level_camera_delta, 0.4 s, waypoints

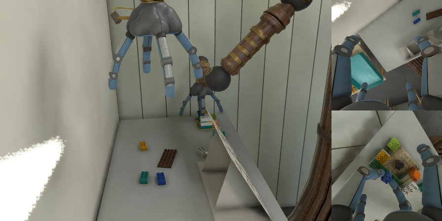R 172 696 1729, 0 100 1, 7 1 -100, 24, tips 0 -21 178, 116 0 177, 0 22 177, -115 0 177. L -32 218 781, 0 100 0, -29 0 96, 195, tips 0 110 179, 110 0 179, 0 -110 179, -110 0 179. Camera 769, -2 37 93, 100 5 0

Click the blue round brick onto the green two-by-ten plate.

R500502500499500500488t500499500i501500499m500500500r500500500 L498500502500500500500
